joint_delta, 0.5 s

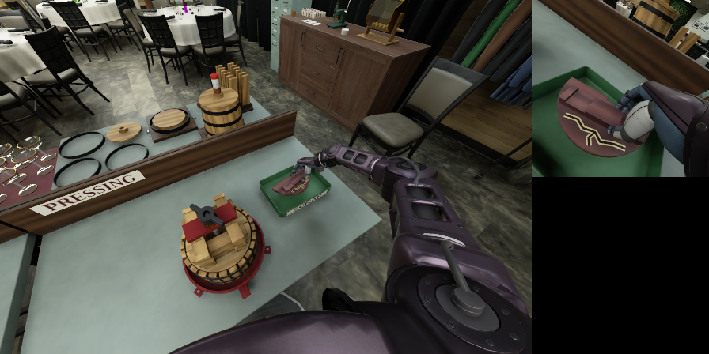R joints 61 48 -90 53 131 -38 -46, 559 -281 838, -13 25 -96, 89 46 0, 26, tips 12 18 104, 19 57 105, 5 57 105, -8 36 47, -18 35 43. Torso joints 733. Base. Head -14 52. Camera 125 -22 1447, 60 -15 -78, -25 -97 0

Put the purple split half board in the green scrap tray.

R442419563344538450392485t503530490i499485495m500486494r500499500l500500500
